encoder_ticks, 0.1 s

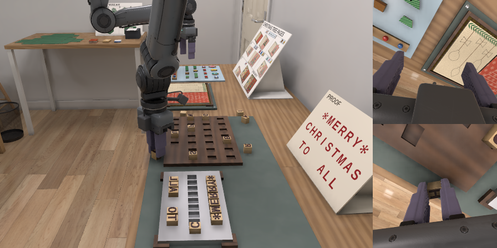R joints 22 75 -110 114 -4 -38 -106, 66 -363 34, 0 0 -100, 40 -92 0, 21. L joints -6 1 -2 107 3 -101 -1, 395 242 148, 0 0 -100, 0 -100 0, 94. Torso joints 695. Base. Camera -122 -1081 465, 32 84 -43, 93 -36 -1
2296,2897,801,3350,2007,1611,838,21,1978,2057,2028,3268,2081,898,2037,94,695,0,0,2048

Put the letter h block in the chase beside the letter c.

2303,2935,806,3396,1995,1601,833,13,1978,2056,2028,3268,2081,898,2037,94,695,0,0,2048
